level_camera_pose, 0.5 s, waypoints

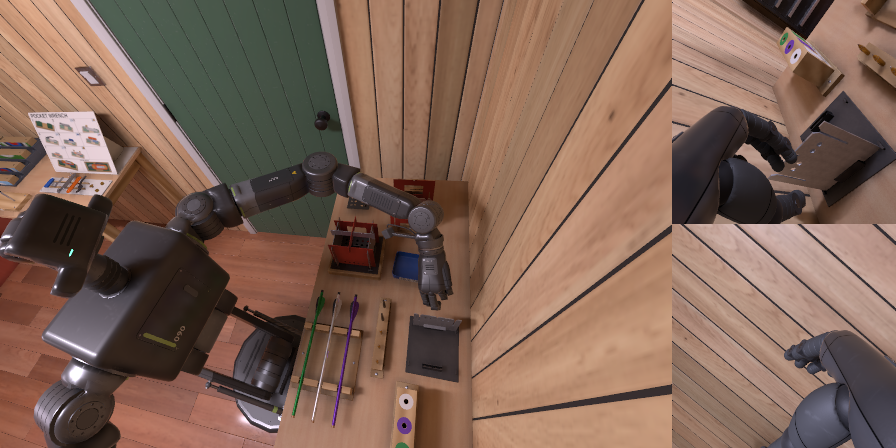R -217 530 -72, 49 -11 87, 85 -19 -50, 96, tips 15 -12 123, 21 106 124, 4 106 125, -13 107 122, -28 104 102. L 118 824 295, 27 95 -16, 23 10 97, 26, tips 15 -27 124, 24 -67 126, 6 -67 125, -10 -40 62, -21 -39 56. Base. Camera 981, -15 82 55, 98 17 0
R446632232549489587585481450096t500500500i500500500m500500500r500500500l500500500 L530706324527595484523510597026t500500500i500500500m500500500r500500500l500500500 B500500500

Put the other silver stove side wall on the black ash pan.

R446632232549489587584481450096 L528700376540589481524510597026t500501500r500500504l500500503
